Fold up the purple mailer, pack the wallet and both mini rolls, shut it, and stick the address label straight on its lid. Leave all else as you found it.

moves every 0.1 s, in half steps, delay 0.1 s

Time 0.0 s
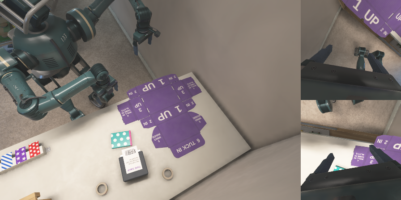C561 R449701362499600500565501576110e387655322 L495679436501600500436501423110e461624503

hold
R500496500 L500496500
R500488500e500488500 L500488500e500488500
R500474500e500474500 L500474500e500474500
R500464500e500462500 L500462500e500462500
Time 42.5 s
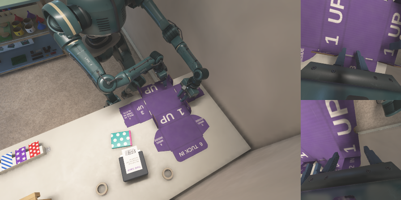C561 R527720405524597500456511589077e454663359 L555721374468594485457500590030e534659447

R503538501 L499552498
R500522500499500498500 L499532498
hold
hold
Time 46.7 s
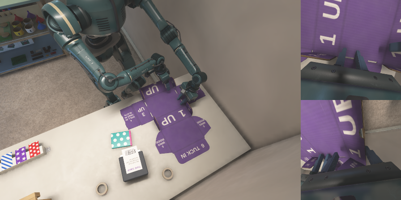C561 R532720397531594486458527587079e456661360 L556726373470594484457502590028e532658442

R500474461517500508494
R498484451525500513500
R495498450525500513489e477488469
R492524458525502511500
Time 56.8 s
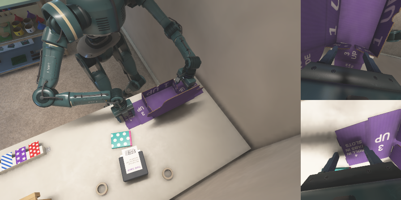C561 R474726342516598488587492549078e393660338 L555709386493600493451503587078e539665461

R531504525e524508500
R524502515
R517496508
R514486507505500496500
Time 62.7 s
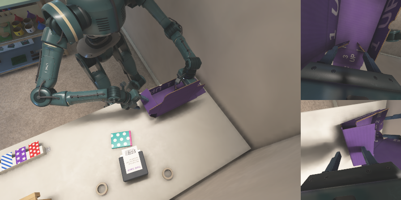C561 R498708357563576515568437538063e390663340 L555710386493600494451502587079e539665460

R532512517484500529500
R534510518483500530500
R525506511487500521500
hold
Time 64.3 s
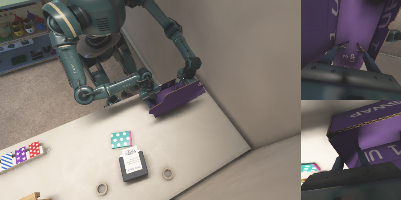C561 R512718358525589463587496549034e431667346 L555710386493600494451502587079e539665460

R501524487488500499488
R492516488
R491510489500500500490 L500524504504500500504
R491504491503500501490e491494491 L500518504
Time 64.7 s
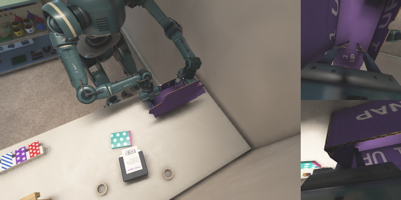C561 R512721356526586455587500549023e432669348 L555710386493600494451502587079e539665460

R491502491501500502490 L500512504
R494500492500500500491
R495500494500502500492
L502512505
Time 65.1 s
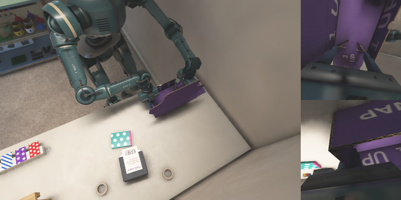C561 R511722355526586455587499549014e431668347 L555710386493600495451501587081e539665460

R497502497501500502500
R497510497
R498520496501500502495 L502512504503500501500
R499530498501500502504
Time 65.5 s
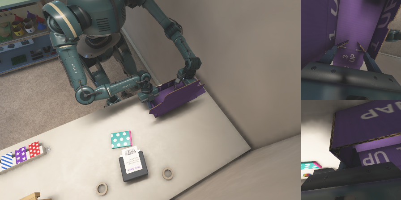C561 R511722355526586455587499549011e430668347 L555710386493600495451501587082e539665460

R500540500501500502504
R500544500
R500550500
R500550500
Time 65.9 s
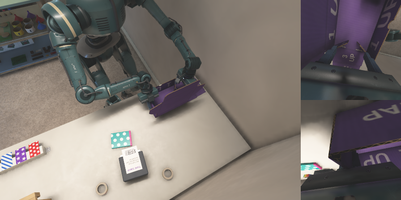C561 R511724355524586456587500549010e431669347 L555710386493600495451501587083e539665460

hold
hold
R501520497 L502498499
R500498496497498497500e495494494 L500480500
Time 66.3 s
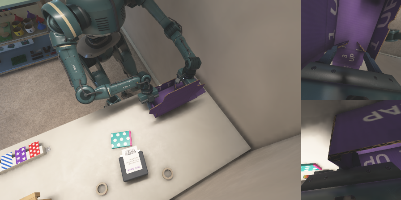C561 R511724355524587457587500549010e431669348 L555710386493600495451501587082e539665460

R502492495 L497460508
L489448514500496500500
L481466506499476503500
R496500500 L473488494497452503500
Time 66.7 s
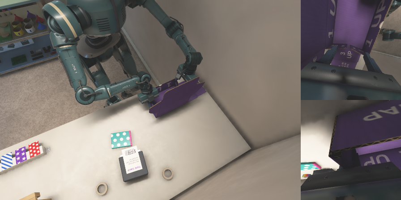C561 R511723355525586455587500549009e430668347 L553701388493600495448500585083e540664461

R479500492 L469502490497440503500
R460500483 L471502489497438503497
R448500477 L470502487498438505500
R448500477 L470502487500440504500
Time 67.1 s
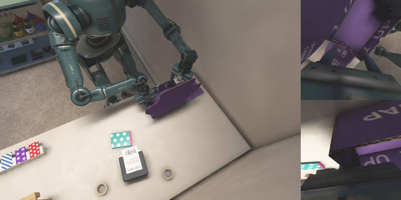C561 R505723352525586456587500549009e426668345 L547701386493599490417500556080e537668462

R446500478 L471502489499438503500
R446500478 L472502491497438503500
R448500477e449482479 L473502493497438503500
R448502477 L474504492497440503497
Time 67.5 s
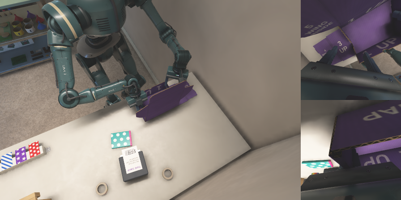C561 R493723348526586455587500550009e414666341 L541701384496599485401498514080e531673460

R448502477 L477508493498440505500
R446500478 L480514496498440505500
R448500477 L495526502498440505500
R447500475 L509542511496444506500
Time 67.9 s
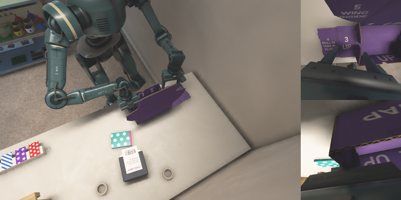C561 R482723343525586455587500550009e403663338 L536703382501599483405495470077e525679459

R448500477 L531564521496466506500
R449500479 L547580527496488506500
R460502483 L538578520
R470502487 L515564509
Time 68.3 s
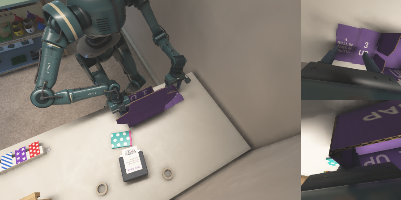C561 R471723339525586456587500550009e391658336 L544717387500598481414490451077e521684465

R483512492 L503552501
R494522496 L500540500
R497522499 L500524500
L500512500500500500503
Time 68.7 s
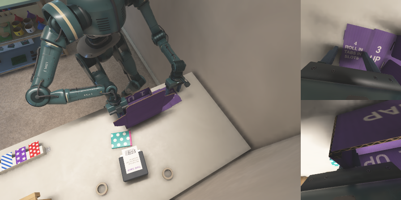C561 R469724337525587457587500549010e388656336 L544726388501598480413491451076e520685468

R496518502
hold
hold
hold
L493508485
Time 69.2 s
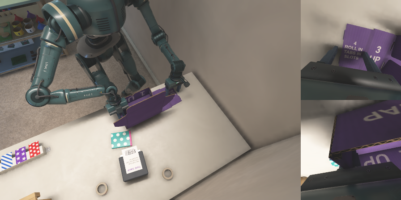C561 R469724337525587457587500549009e388656336 L544726387501598481413491451078e520685468

L488504473
L482504469
L481504478
L485496487
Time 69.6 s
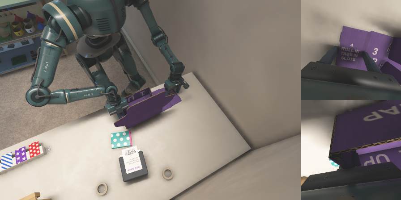C561 R469724337525587457587500549009e388656336 L543726385502598482414492450081e519685465

L490486492496502506497
L487470491
L482458489
L470452483
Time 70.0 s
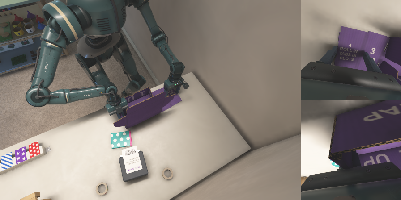C561 R468724337524587457587500549009e388656336 L542724384501598481414491450081e519684464

L462454478497502503500
L455460474496502506500
L453470473494502511500
L459478477492500517500
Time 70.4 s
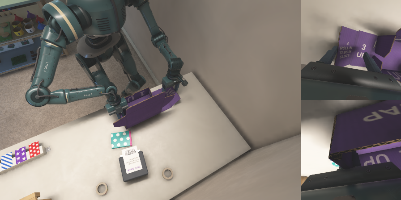C561 R468724337524587457587500549009e388656336 L537714381501598480414491451080e519683460

L467484480490500518500
L482488489494500511500
L499490498496500506487
L528492514
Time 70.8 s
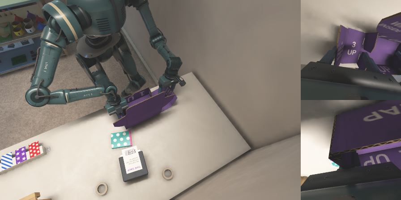C561 R468724337524587457587500549009e387656336 L531710377492597475415480451079e516683458

L552496527500500500480
L564496535500502500500
L561498534499502503485
L555504530498500505500
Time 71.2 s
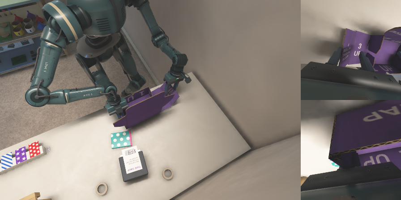C561 R468724337525587457587500550009e387656336 L539709382490596475415479452054e521683462

L546512525497498508485
L540518521495500509500
L538520520493500510484
L534524518492500512500
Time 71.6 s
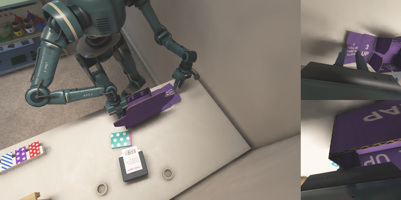C561 R468724337525587457587500550009e387656336 L550711388485595472416473453030e525682466

L532528517493500514486
L518538510490500518500
L508548503487500521490
L500548500489500520500
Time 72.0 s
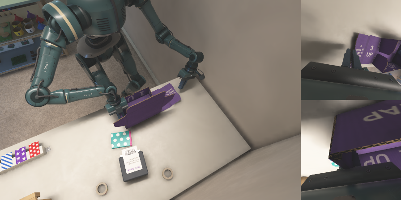C561 R468724337525587457587500550009e387656336 L556717391475591466420461455006e526682469

L499536498491500515500
L498518496
L499506498
hold
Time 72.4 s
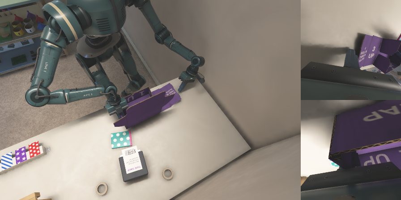C561 R468724337525587457587500550009e387656336 L556724391465585461425450458000e525682469

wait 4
L500500500
hold
hold
L479502487
L461502476
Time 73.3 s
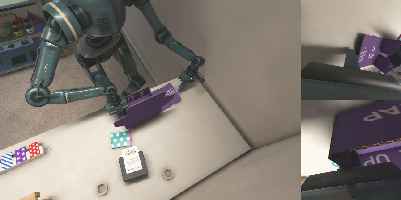C561 R468724337525587457587500550009e387656336 L555724391466585461424450457000e525682469

L456494476
L468482482
L468474482
L464472479
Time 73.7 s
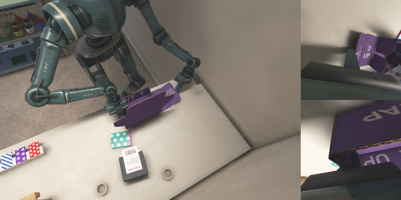C561 R468724337525587457587500550009e387656336 L548723387466586461424451457000e522684468

L456482476501500502500
L453494473501500502512
L455490474
L453484473499502503525
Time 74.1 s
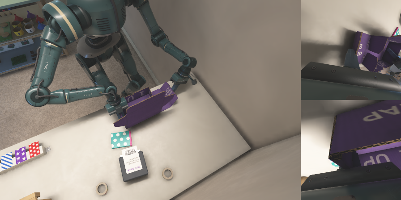C561 R468724337524587457587500550009e387656336 L541718383467586461425451457000e519685466

L462474478496500506500
L464472479494500511519
L463474477491500515500
L463478477489500518518
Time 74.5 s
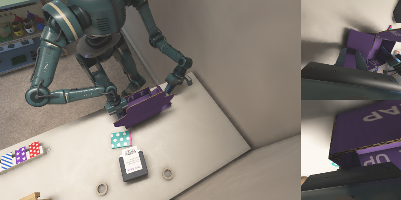C561 R468724337525587457587500550009e387656336 L532713378463583459427446458033e516686463

L467484480490500518500
L469488481493500514517
L476492485498500505500
L479496487502500495500
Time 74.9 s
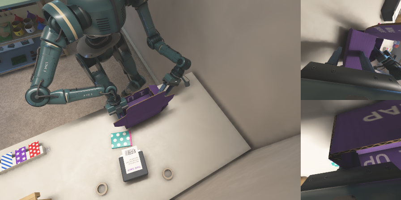C561 R468724337525587457587500550009e387656336 L524709374453575454434436462059e512687461

L478500486509500485500
L473506484513500479490
L468510482516500473500
L468510482517500470500
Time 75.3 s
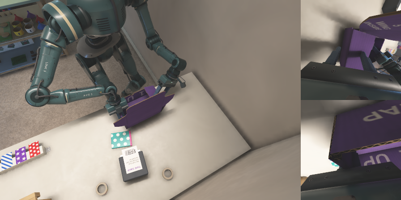C561 R468724337525587457587500550009e387656336 L519708371460581457428443459057e510686459

L479506487513500479500
L493504494
hold
hold
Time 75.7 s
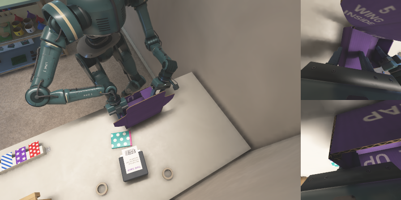C561 R468724337525587457587500550009e387656336 L515709368473589465421458455053e509685455

L498504496501498488497
L498508495502496475494
L499510492501494469500
L500512491500494467495
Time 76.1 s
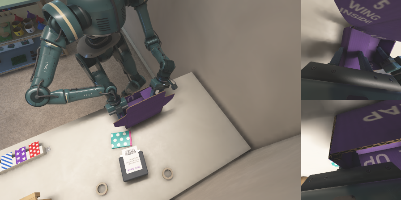C561 R468724337525587457587500550009e387656336 L514710368480592465419465454047e508686455

L505526487498494461500
L510544482495494454495
L513550481488496455500
L514546483485498463494
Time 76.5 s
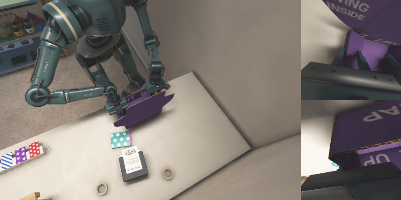C561 R468724337525587457587500550009e387656336 L515714365508592463414488451038e507687457

L515532489488498477500
L513522494493498490488
L513512501
L515506504500500500490
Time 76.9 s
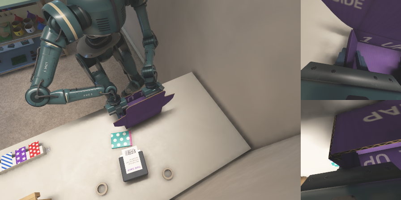C561 R468724337525587457587500550009e387656336 L517721363525586455413500450027e505689461

L513500505500500500490
L513498505500498500490
L511498504500498500491
L509498500
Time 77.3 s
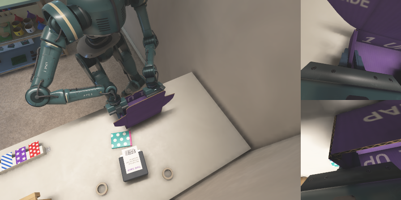C561 R469724337525587457587500550009e387656336 L519722364525586455413499450016e506690462

hold
hold
L506506499502500499494
L506516499
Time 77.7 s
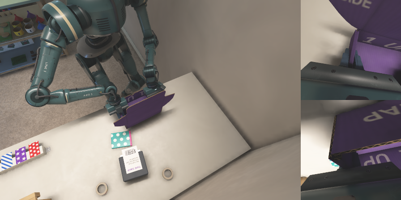C561 R469724337525587457587500550009e387656336 L519722364525586455413499450013e506690462

L504528500500500500500
L504538500
L503546501
L503550501
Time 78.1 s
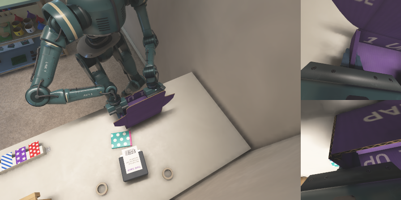C561 R469724337525587457587500550009e388656336 L520723364526585454413500450010e506690463

L501548502
hold
hold
L502544499
